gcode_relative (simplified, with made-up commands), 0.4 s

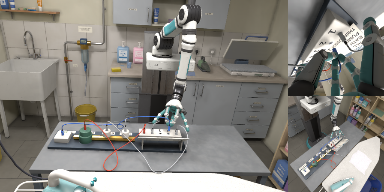R 528 20 99, 72 -27 -64, 60 -22 77, 3, tips 0 -6 144, 98 -32 141, 9 7 145, -9 7 146, -98 -32 140. Base. Camera 1527 -186 706, -91 5 -40, 3 100 6

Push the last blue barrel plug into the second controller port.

G91 G1 X0.0 Y-1.9 Z-0.1 A0.0 B0.0 C0.0 S0.0
